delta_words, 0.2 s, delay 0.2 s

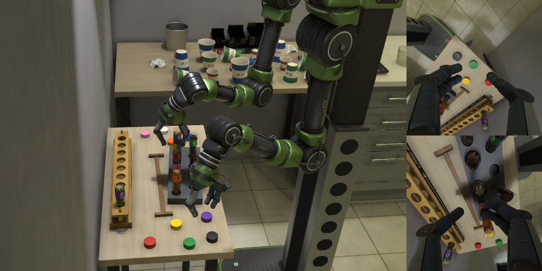R -67 938 1391, 0 100 0, 99 0 -13, 37, tips 0 -28 145, 12 26 146, -12 26 146. L 40 914 1036, 1 100 1, -69 1 -72, 44, tips 0 31 145, 12 -30 147, -12 -30 147. Base. Camera 1984, 2 54 84, 100 -4 0

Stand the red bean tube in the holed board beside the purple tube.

R right 16 down 7 away 23 tipaway 0 open 1t500501500i500499500m500499500 L right 0 open 1t500500500i500500500m500500500 B500500500
